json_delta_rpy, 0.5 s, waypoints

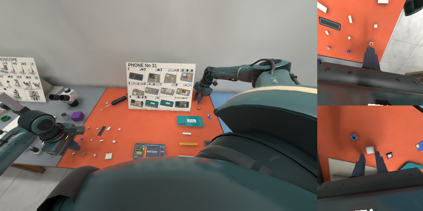R 394 -582 28, 0 20 -98, -100 5 1, 26. L 457 153 79, 0 0 -100, -79 62 -1, 0. Base. Head -34 47. Camera 95 -45 559, 56 -39 -73, -56 -83 0

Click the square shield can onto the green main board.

{"right": {"position": {"x": -2.0, "y": -2.6, "z": -6.7}, "rotation": {"roll": -0.3, "pitch": -0.4, "yaw": -3.0}}, "left": {"position": {"x": 0.0, "y": 0.1, "z": 0.0}}, "base": {"forward": 0.0, "left": 0.2, "turn_left": 0.0}, "head": {"pan": 0.1, "tilt": 0.0}}
